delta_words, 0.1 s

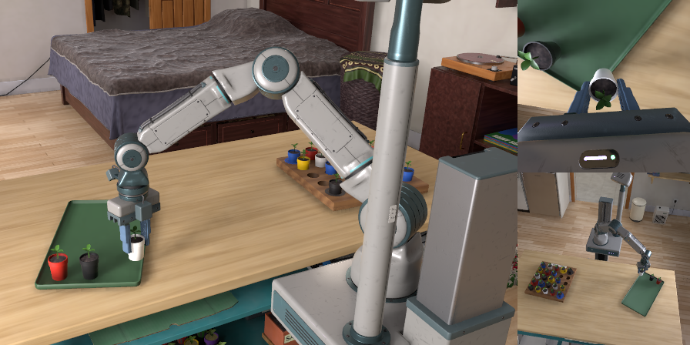R -257 705 1194, 0 100 -1, 67 0 74, 41. Base. Camera 779, 1 40 92, 100 -3 0

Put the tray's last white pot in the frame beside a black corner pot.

R right 42 up 6 away 39 cw 2 close 39
